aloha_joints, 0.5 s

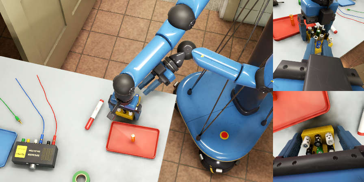R joints -28 51 35 0 -86 160, 626 77 868, -1 0 -100, 75 -66 0, 94. L joints -43 -2 102 -63 -66 68, 533 38 928, 90 27 -35, 28 -96 -1, 21. Torso joints 686. Camera 826 676 2246, -18 -43 -89, -93 36 1
[-0.755, -0.027, 1.774, -1.092, -1.158, 1.188, 0.22, -0.493, 0.896, 0.603, 0.000, -1.504, 2.790, 1.00, 0.686]

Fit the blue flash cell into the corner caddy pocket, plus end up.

[-0.559, -0.112, 2.193, -0.616, -1.372, 0.744, 0.43, -0.492, 0.891, 0.623, 0.001, -1.519, 2.789, 1.00, 0.686]
